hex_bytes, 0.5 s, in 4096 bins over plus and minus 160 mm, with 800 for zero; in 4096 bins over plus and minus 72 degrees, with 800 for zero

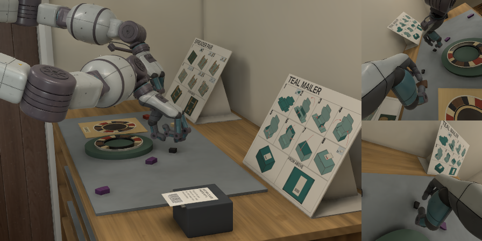R -48 571 1808, 1 100 2, 91 -1 -42, 14, tips 24 34 133, 26 82 135, 9 55 92. L -114 496 2071, -1 100 1, -70 -1 71, 7, tips 25 -37 133, 27 -74 136, 9 -55 81. Base. Camera 1506, -1 27 96, 100 2 0

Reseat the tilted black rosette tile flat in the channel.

8038018057FF7FB80EE14800800800800800800800800800800800800800800800FFF800800800800800800800800800800800800
